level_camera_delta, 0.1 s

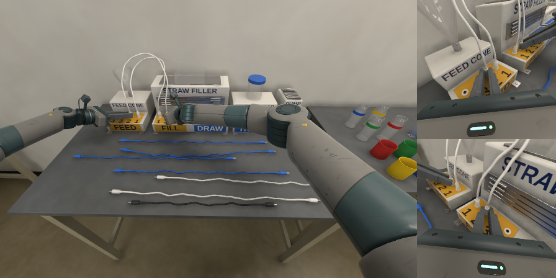R -204 498 701, -53 51 68, 79 0 62, 12. L -405 498 705, 58 43 69, 77 0 -64, 12. Base. Camera 565, 0 69 73, 100 0 0

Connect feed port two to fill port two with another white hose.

R500498500501500501515 L500497500501500500511
